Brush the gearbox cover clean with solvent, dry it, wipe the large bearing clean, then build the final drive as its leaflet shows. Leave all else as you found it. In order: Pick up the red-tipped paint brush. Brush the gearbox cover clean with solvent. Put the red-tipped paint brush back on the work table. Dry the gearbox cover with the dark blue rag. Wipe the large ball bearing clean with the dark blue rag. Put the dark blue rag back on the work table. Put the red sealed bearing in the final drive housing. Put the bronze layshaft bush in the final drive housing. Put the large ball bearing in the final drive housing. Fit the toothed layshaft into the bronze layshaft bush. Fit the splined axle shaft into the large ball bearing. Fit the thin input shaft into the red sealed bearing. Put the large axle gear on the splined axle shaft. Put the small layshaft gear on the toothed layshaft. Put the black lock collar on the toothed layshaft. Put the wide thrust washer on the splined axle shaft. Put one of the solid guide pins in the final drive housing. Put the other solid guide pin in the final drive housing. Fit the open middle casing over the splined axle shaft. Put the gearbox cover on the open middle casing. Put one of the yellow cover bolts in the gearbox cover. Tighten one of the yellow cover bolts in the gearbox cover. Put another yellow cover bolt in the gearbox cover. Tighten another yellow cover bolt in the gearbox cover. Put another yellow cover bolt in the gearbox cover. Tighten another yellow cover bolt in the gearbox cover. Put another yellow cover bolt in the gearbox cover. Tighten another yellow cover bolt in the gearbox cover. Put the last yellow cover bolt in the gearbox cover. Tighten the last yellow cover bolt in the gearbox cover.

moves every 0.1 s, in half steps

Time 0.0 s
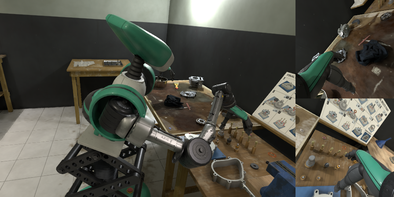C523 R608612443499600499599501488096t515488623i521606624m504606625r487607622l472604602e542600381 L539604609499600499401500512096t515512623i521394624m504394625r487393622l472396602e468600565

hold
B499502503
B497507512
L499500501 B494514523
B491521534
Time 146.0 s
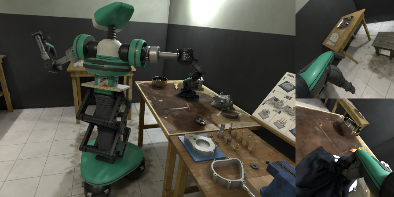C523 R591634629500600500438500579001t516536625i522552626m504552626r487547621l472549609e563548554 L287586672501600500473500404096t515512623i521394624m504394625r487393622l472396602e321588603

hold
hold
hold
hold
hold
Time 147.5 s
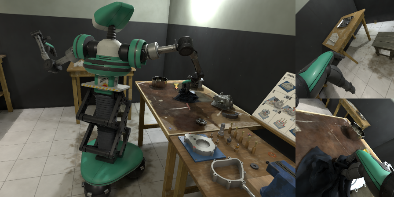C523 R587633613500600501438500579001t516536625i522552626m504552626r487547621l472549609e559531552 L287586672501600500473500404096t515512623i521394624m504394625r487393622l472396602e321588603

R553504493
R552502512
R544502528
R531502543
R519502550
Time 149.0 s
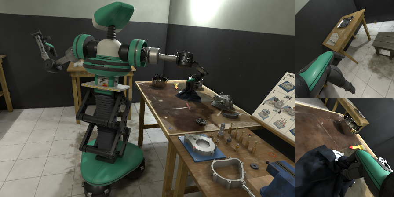C523 R596634626500600500438500579001t516536625i522552626m504552626r487547621l472549609e562554553 L287586672501600500473500404096t515512623i521394624m504394625r487393622l472396602e321588603

hold
hold
hold
hold
hold
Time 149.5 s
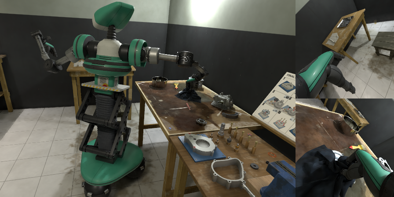C523 R596634626500600500438500579001t516536625i522552626m504552626r487547621l472549609e562553553 L287586672501600500473500404096t515512623i521394624m504394625r487393622l472396602e321588603

hold
hold
hold
R500490500
R500482500
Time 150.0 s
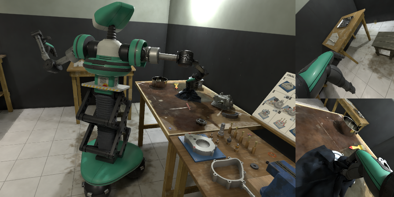C523 R596633626500600500438500579001t516536625i522552626m504552626r487547621l472549609e562551554 L287586672501600500473500404096t515512623i521394624m504394625r487393622l472396602e321588603

R500484500
hold
hold
hold
hold
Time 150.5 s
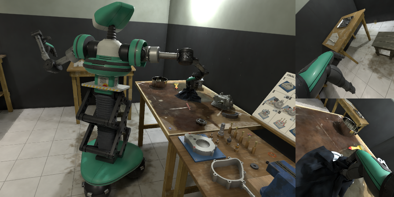C523 R596631626500600500438500579001t516536625i522552626m504552626r487547621l472549609e563548554 L287586672501600500473500404096t515512623i521394624m504394625r487393622l472396602e321588603

R500498500
R500496500
R500478500
R500458500
R500440497
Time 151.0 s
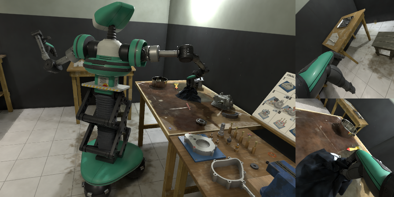C523 R596625626500600500438500579001t516536625i522552626m504552626r487547621l472549609e562543555 L287586672501600500473500404096t515512623i521394624m504394625r487393622l472396602e321588603

R499432499
R500440500
R499456499
R500476497
R501490499
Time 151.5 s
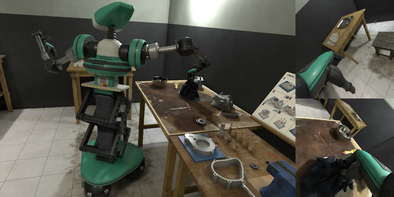C523 R596614626500600500438500579001t516536625i522552626m504552626r487547621l472549609e560533555 L287586672501600500473500404096t515512623i521394624m504394625r487393622l472396602e321588603

hold
hold
hold
hold
hold
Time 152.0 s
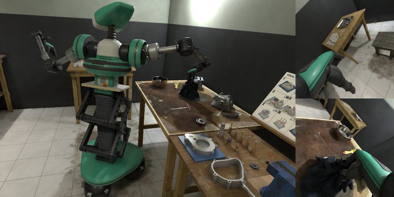C523 R596614626500600500438500579001t516536625i522552626m504552626r487547621l472549609e560533555 L287586672501600500473500404096t515512623i521394624m504394625r487393622l472396602e321588603

R499500501
R494498505500496500500
R482490516500492500500e503512497
R473482527500488500500e504520496
R464470535500482500500e504526496
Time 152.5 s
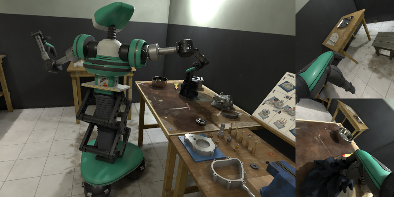C523 R592611630500600500433500574001t516536625i522552626m504552626r487547621l472549609e561535554 L287586672501600500473500404096t515512623i521394624m504394625r487393622l472396602e321588603

R464460535500480500500e506538495
R472452531500482500500e507556493
R483450520500488500500e509566498
R494464511500494500500e503568497
R501474501e504556502
